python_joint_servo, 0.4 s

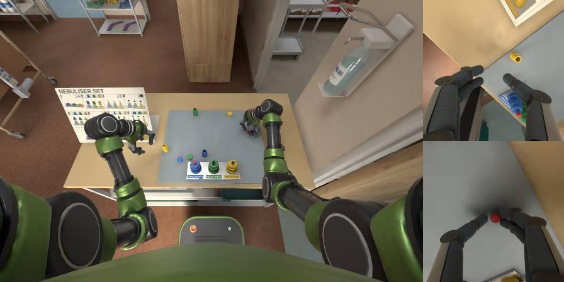R joints 5 20 78 34 -80 117, 624 -210 852, -1 -3 -100, -54 -84 3, 20, tips 0 -19 145, 12 18 147, -12 18 146. L joints 21 2 127 37 -105 133, 452 293 991, 0 0 -100, 72 -69 0, 33, tips 0 25 146, 12 -25 147, -12 -25 147. Torso joints 663. Base. Head 0 60. Camera 101 0 1652, 50 0 -87, 0 -100 0
right.servo_j([0.085, 0.350, 1.367, 0.589, -1.392, 2.049])
right.gripper.move(0.020)
right.move_thumb(0.000, -0.019, 0.145)
right.move_index(0.012, 0.018, 0.147)
right.move_middle(-0.012, 0.018, 0.146)
left.servo_j([0.367, 0.032, 2.213, 0.653, -1.838, 2.319])
left.gripper.move(0.033)
left.move_thumb(0.000, 0.025, 0.146)
left.move_index(0.012, -0.025, 0.147)
left.move_middle(-0.012, -0.025, 0.147)
torso.move(0.663)
base.move(0.000, 0.000, 0.000)
head.move(0.000, 1.050)

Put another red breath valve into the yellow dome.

right.servo_j([0.085, 0.348, 1.362, 0.590, -1.385, 2.044])
right.gripper.move(0.010)
right.move_thumb(0.000, -0.013, 0.145)
right.move_index(0.012, 0.012, 0.147)
right.move_middle(-0.012, 0.013, 0.146)
left.gripper.move(0.034)
left.move_thumb(0.000, 0.026, 0.146)
left.move_middle(-0.012, -0.024, 0.147)
head.move(-0.002, 1.050)
